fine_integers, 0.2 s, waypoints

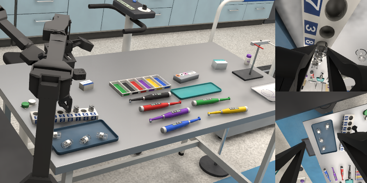R 266 -110 257, 0 -1 -100, 0 100 -1, 66. L 401 33 41, 44 -10 -89, 21 98 0, 21. Camera -308 -1222 930, 56 68 -47, 82 -55 17
26560,-11031,25663,-43,31372,-228,6600,40119,3261,4087,2830,26633,-699,2112

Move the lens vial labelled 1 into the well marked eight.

26567,-11033,25645,-42,31375,-222,6600,40119,3268,4022,2830,26633,-699,3642
